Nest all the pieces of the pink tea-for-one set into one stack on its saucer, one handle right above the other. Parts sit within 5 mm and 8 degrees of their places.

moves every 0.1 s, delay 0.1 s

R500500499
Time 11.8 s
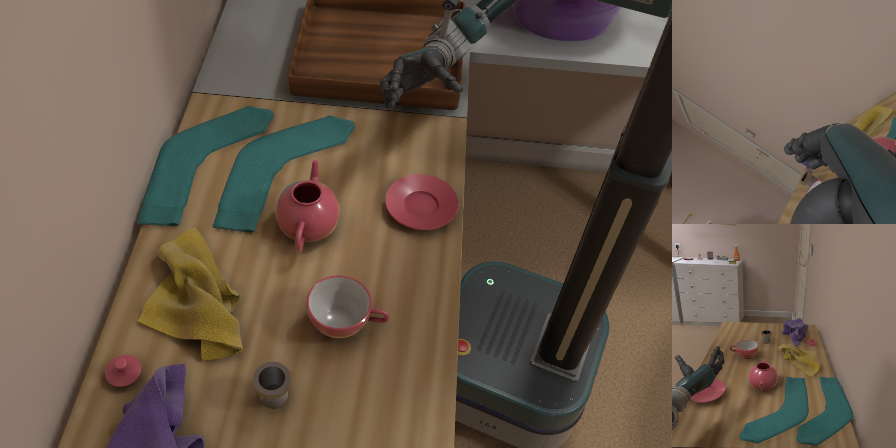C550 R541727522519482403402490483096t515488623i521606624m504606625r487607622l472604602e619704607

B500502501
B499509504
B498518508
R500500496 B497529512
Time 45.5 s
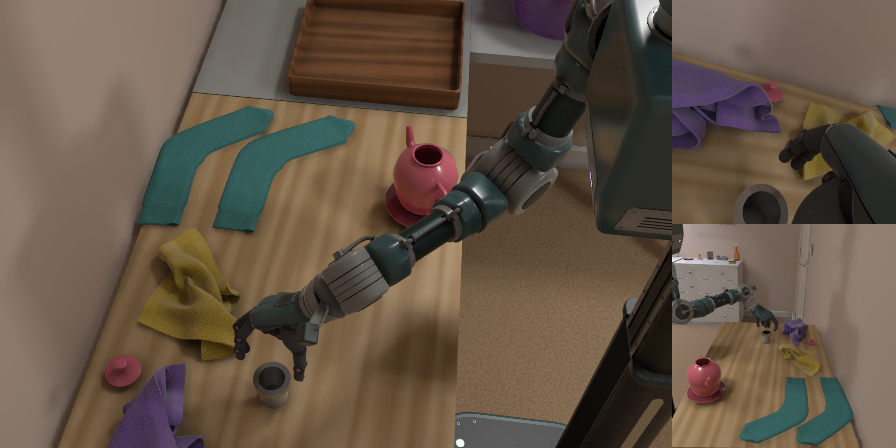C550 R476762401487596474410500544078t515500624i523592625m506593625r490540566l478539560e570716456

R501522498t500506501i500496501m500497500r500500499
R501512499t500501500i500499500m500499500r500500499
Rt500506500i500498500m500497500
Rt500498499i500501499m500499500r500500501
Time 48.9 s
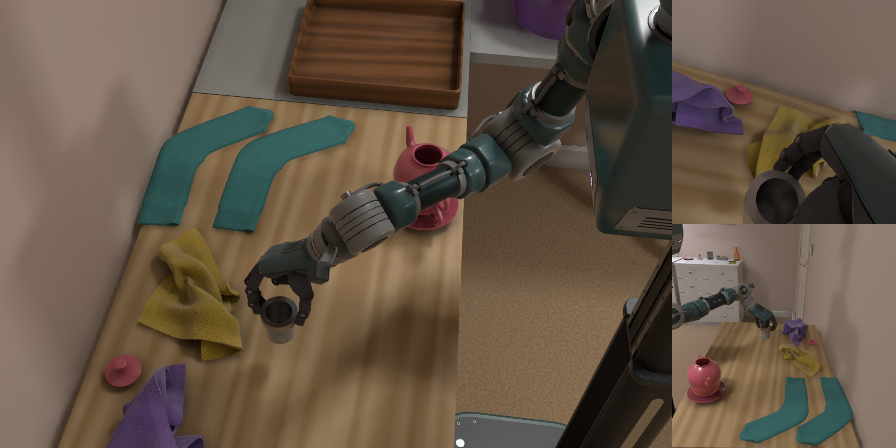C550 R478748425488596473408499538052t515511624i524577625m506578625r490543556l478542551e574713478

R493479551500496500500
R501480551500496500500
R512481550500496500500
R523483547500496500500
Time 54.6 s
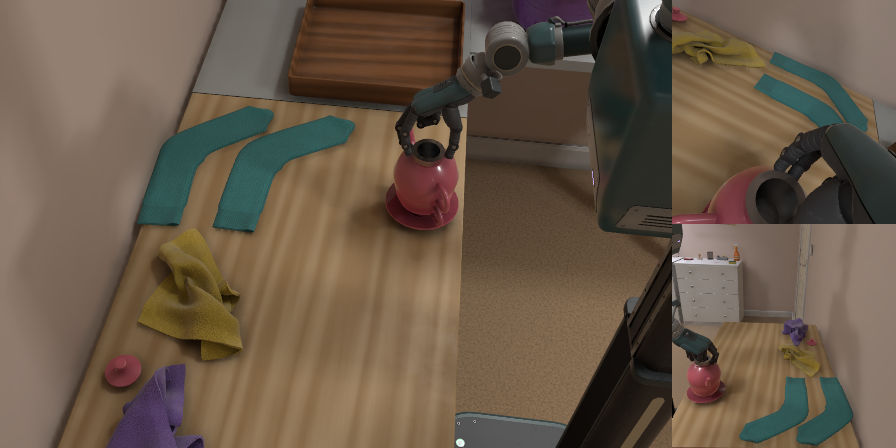C550 R541744501494596474402499519057t516508624i524580625m506580625r490543556l478542551e647678500

Rt500493500i500509500m500509500r500499504l501498502
Rt499489500i500514500m500514500l500499503
R499500499t499492500r500497504l501498506
Rt499497500r500499505l500499504
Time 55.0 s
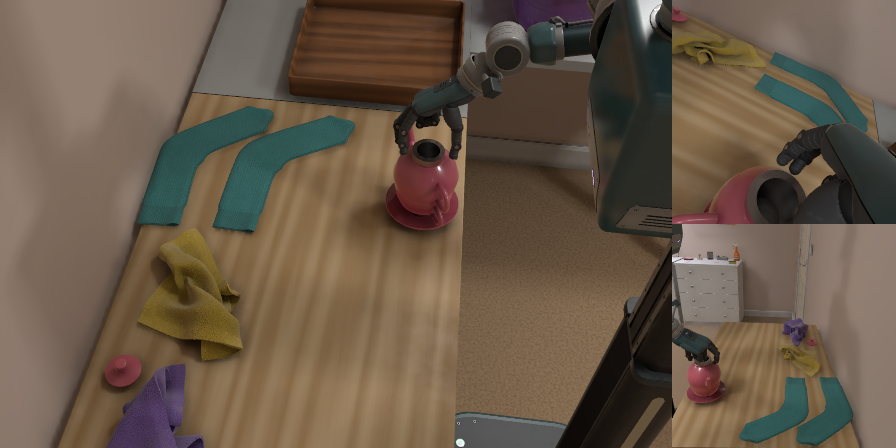C550 R541744501494596474402499519079t515498624i524593625m506593625r490541560l478540554e648678500

R499496499t500502500i499500500m500501500r500499505
R498488499m500499500r500500504l500500502
R491481494
R478480485500499500500r500500502
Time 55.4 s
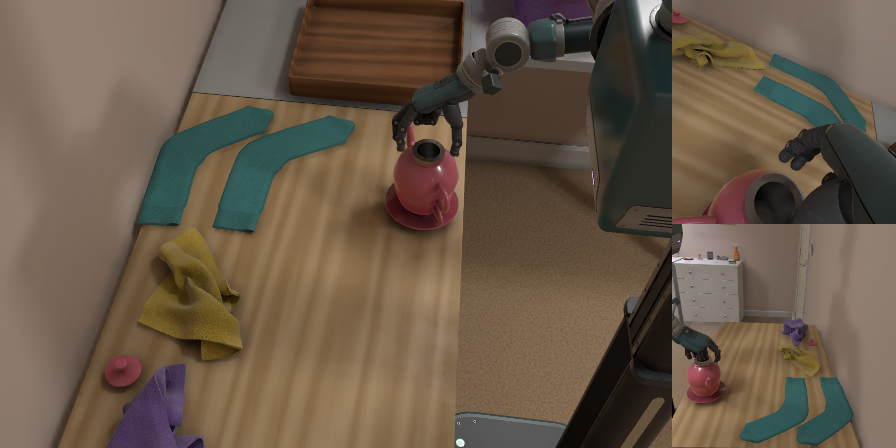C550 R540740500494596474402499519078t515500624i523593625m506594625r490540565l478540558e647677501

R465483476r500500501l501500501
R456486471
R451488468499499500500l500500501
R450489466
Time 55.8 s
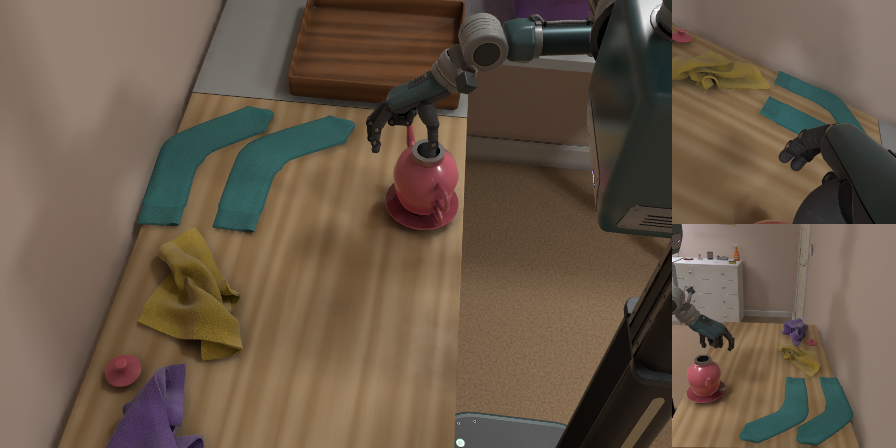C550 R525734490494596473402499518078t515500624i523593625m506593625r490540566l479540559e634688503

R450489466500499500500
R451490466500499500500
R451490466
R451491466499499501500
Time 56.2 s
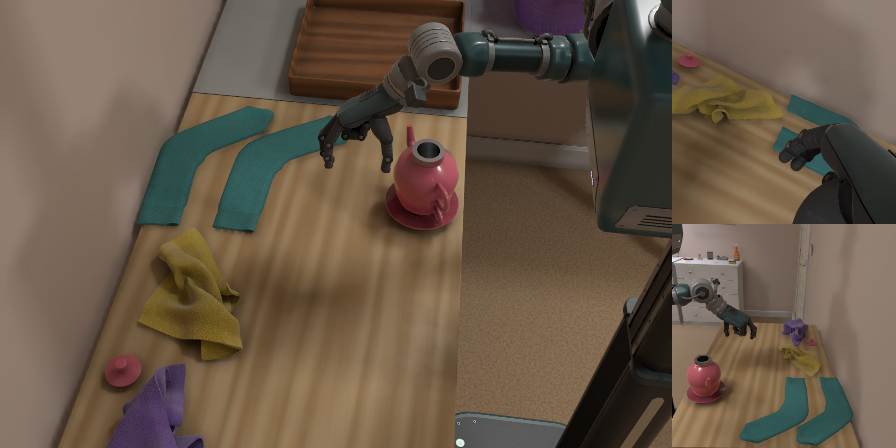C550 R505730477495596473401500517078t515500624i523593625m506593625r490540566l478540559e611700503

R451491466
R451491466500498500500
R452491466
R452491466500499501500
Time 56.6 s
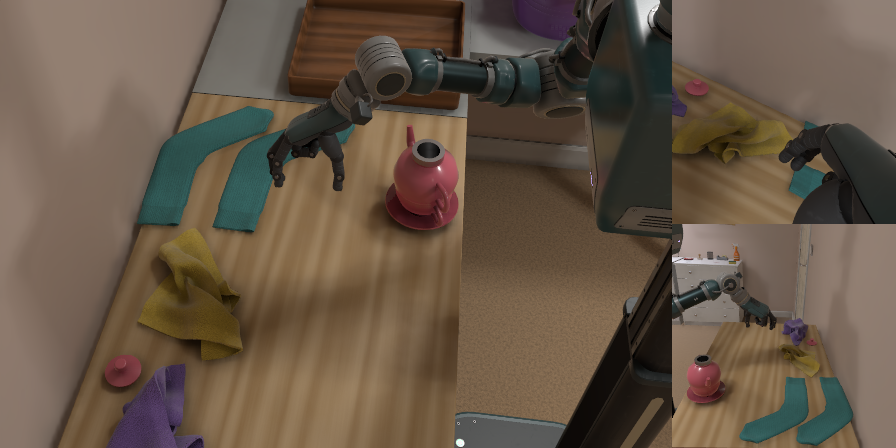C550 R485727463496596472401500515078t515500624i523593625m506593625r490540566l478540559e587707496

R452492466499499501500
R452492466
R452492466500499501500
R452492466500499501500
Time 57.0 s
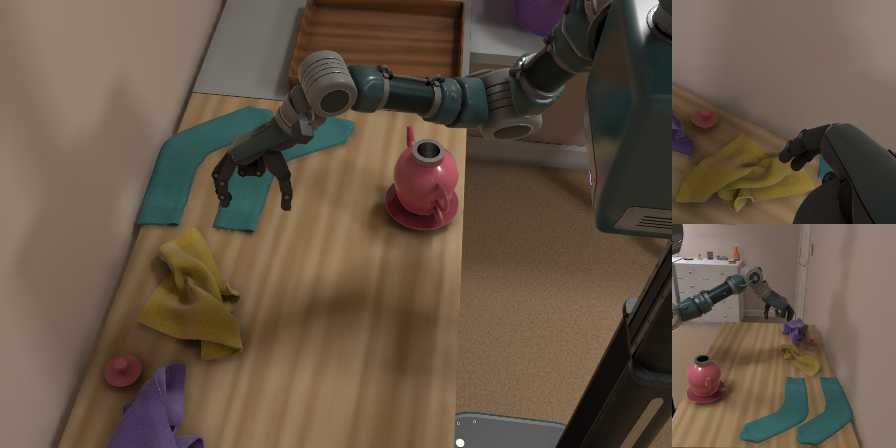C550 R465724450496596471401500514078t515500624i523593625m506593625r490540566l478540559e565708485

R452491466
R452492466500499501500e453485475
R453492465e452476487
R453493466500499501500e451467496
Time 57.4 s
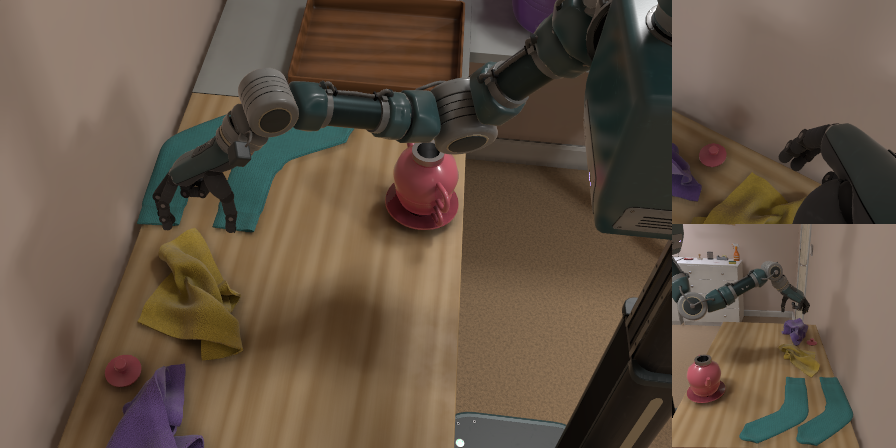C550 R443721435496596471401500512078t515500624i523593625m506593625r490540566l478540559e546702476

R453493468e452464492
R453494469e456466478
R456494469499500501500
R462495472499499501500
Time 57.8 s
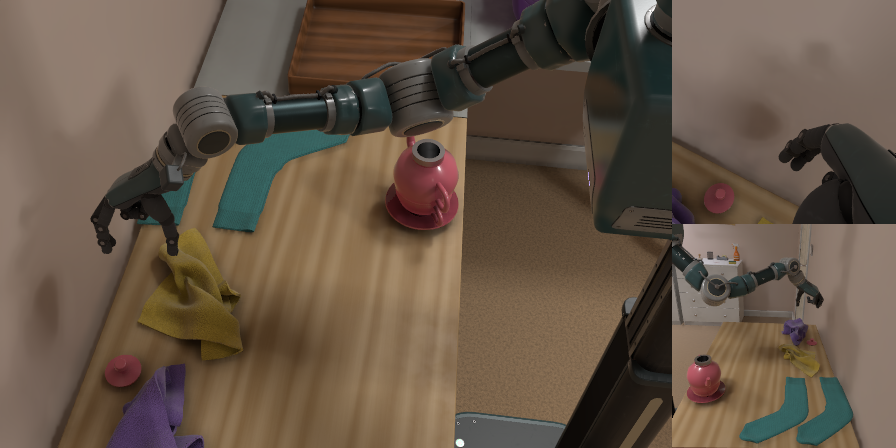C550 R424718422496596471401500511078t515500624i523593625m506593625r490540566l478540559e528688469

R469497477
R476500482
R484502488e485480484
R493501494
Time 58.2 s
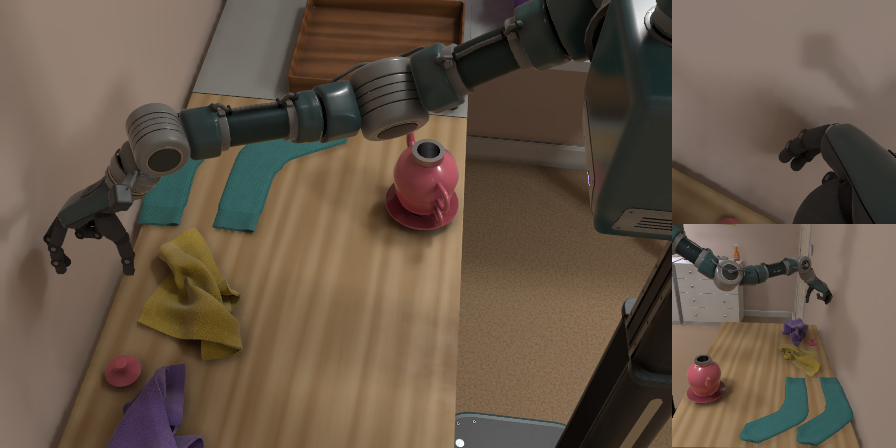C550 R415718416496595470401499510078t515500624i523593625m506593625r490540566l478540559e520679459

hold
hold
hold
hold
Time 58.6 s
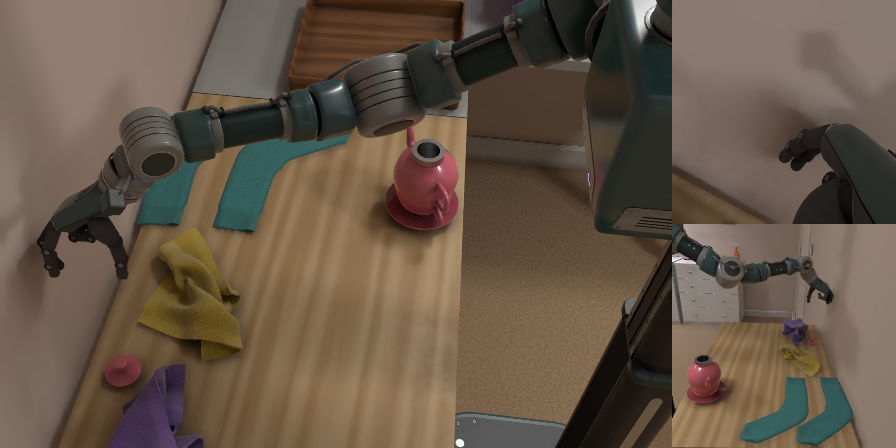C550 R415718416496595470401499511078t515500624i523593625m506593625r490540566l478540559e519678459

hold
R503499499
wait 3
R501500499
R501502499e498500499
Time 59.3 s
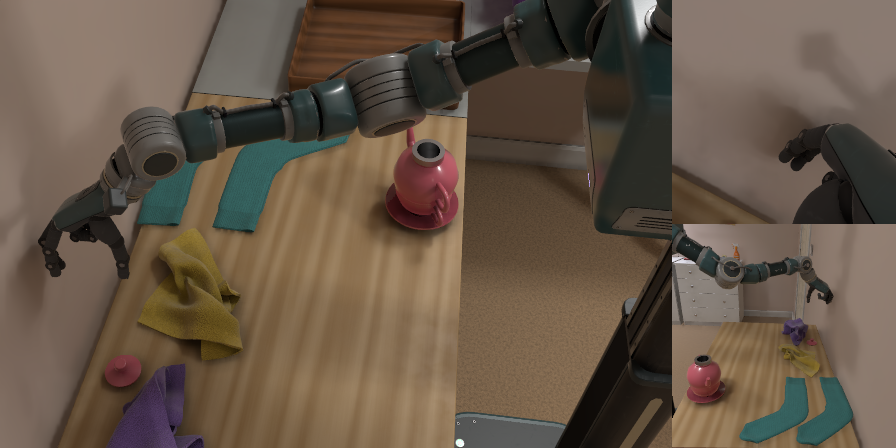C550 R415718416496595470401499511078t515500624i523593625m506593625r490540566l478540559e519679459

R501507499e498506499
R501514499e498513499
R501520499e499519498
R501525499e499522497
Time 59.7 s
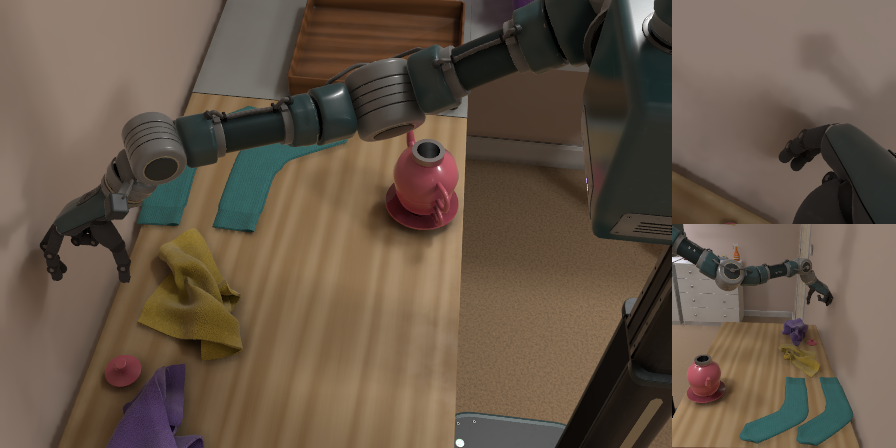C550 R415722416496595470401499511078t515500624i523593625m506593625r490540566l478540559e519684459

R502528499e500523497
R502526499e499521498
R502522499e499520498
R501519499e498519498
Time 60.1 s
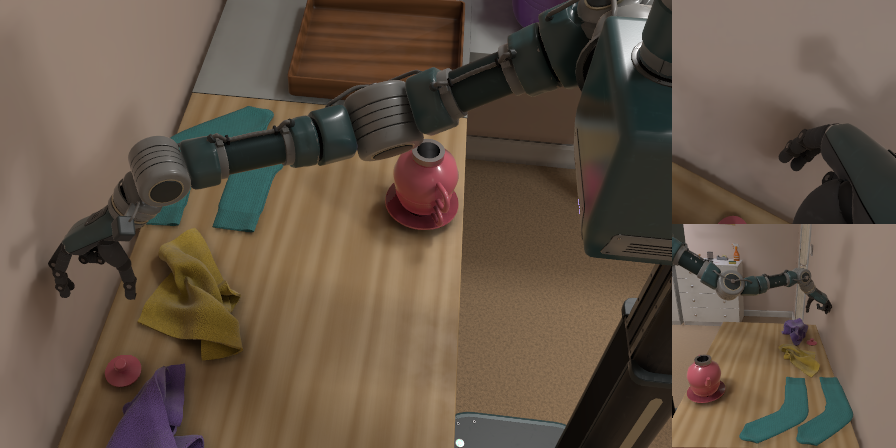C550 R415733416496595470401499511078t515500624i523593625m506593625r490540566l478540559e520693459

R501520499e498520498
R501521499e498520499
R501522499e499521499
R501523499e499521498
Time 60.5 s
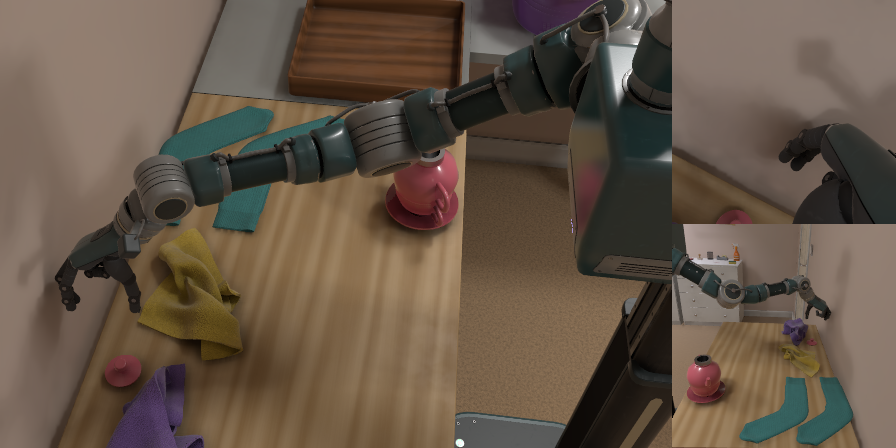C550 R415743416496595470401499511078t515500624i523593625m506593625r490540566l478540559e519702459

R502523499e499521498
R502521499e499520498
R501519499e498519499
R501520499e498520498
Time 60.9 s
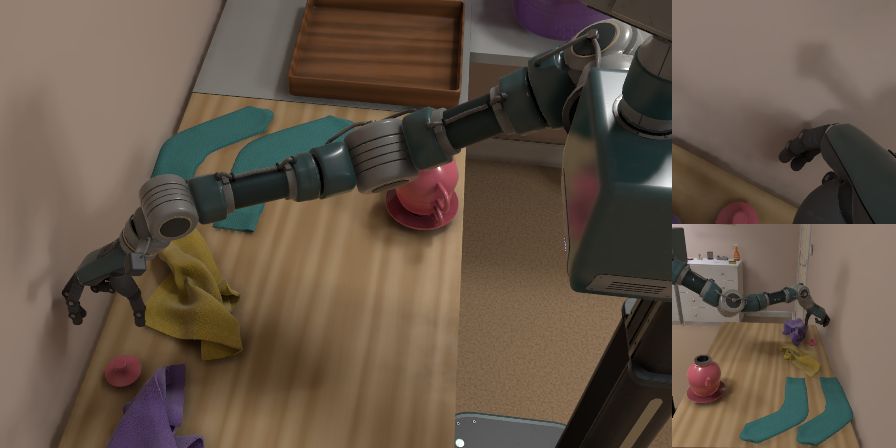C550 R415751416496595470401499511078t515500624i523593625m506593625r490540566l478540559e519711459

R501521499e499520499
R502520499e499520499
R501515499e498518500
R501508500e498513499
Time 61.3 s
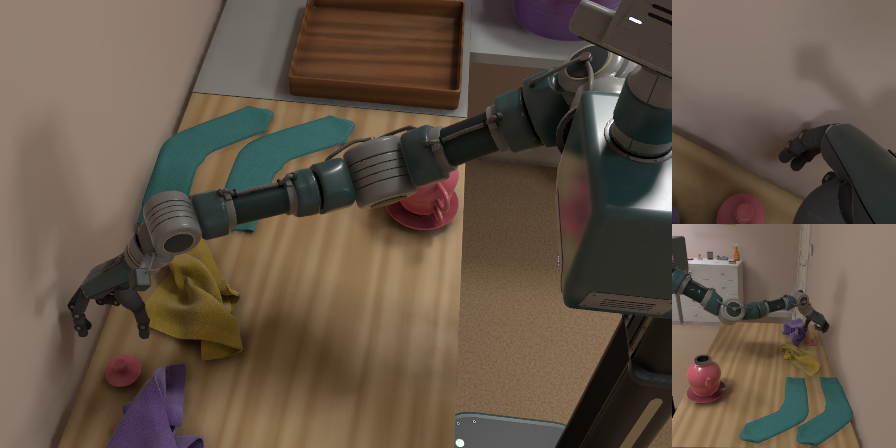C550 R415760416496595470401499511078t515500624i523593625m506593625r490540566l478540559e519720459

Re498504499
hold
hold
hold
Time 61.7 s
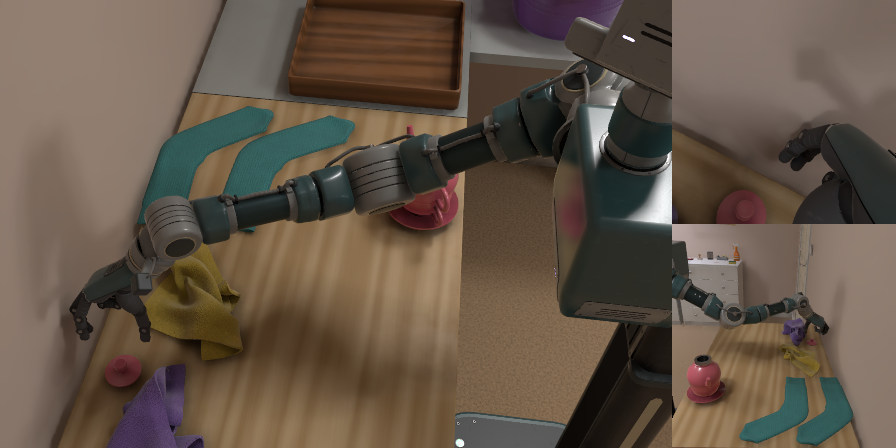C550 R415760416496595470401499511078t515500624i523593625m506593625r490540566l478540559e519721459

R501509492t500502500i500498500m500498500e498497495
R501517485t500508500i500492500m500492500e496495493
R501524484t500512500i500488500m500488500e495493493
R501526489499500500500t500511500i500488500m500488500e496493494
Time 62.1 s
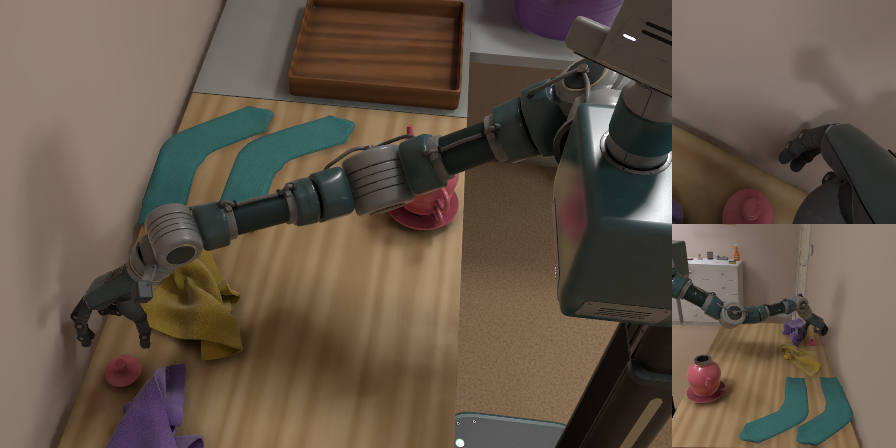C550 R415765413496595470401499510068t515505624i523588625m506588625r490540566l478540559e518720458

R502524495t500511500i500488500m500488500e496494495
R502518498t500510500i500490500m500489500e497495496
R501509499t500509500i500495500m500495500e497496497
Rt500502500i500497500m500496500
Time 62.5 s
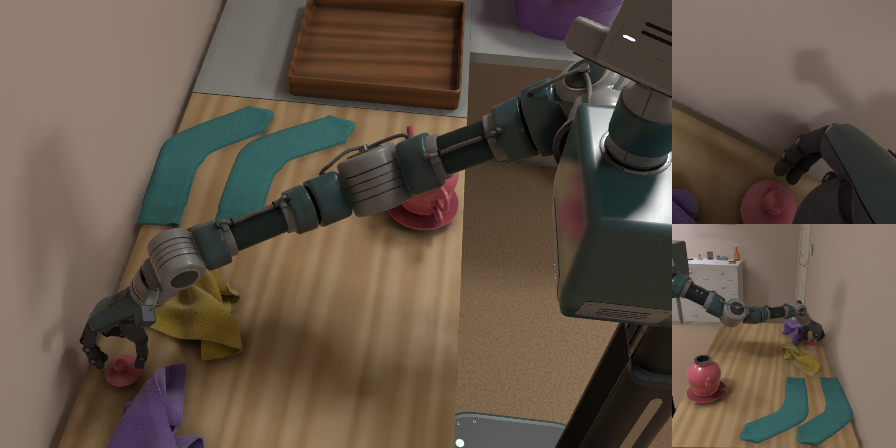C550 R415774411496595469401499510038t515520625i523573625m506573625r490540566l478540559e517718457

Ri501500500m500499500
R502499499t500503499i500497499m500497499r500500499
Rt500502500i500499500m500499500r499500500
Rt500505500i500496500m500495500r500500501
